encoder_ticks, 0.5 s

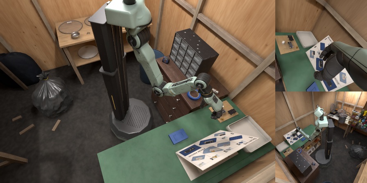R joints 18 27 120 2 -109 -2, 620 -154 285, 0 0 -100, 96 -27 0, 59, tips 20 17 148, 27 95 150, 5 95 150, -16 96 145. Torso joints 685. Base. Camera 318 -701 1103, -18 53 -83, 94 33 1
2258,2350,3410,2066,805,2030,59,20,17,148,27,95,150,5,95,150,-16,96,145,685,0,0,2048

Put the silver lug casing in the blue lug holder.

2256,2348,3416,2064,803,2031,60,20,17,149,27,95,150,5,96,150,-16,96,145,685,57,-3,1978
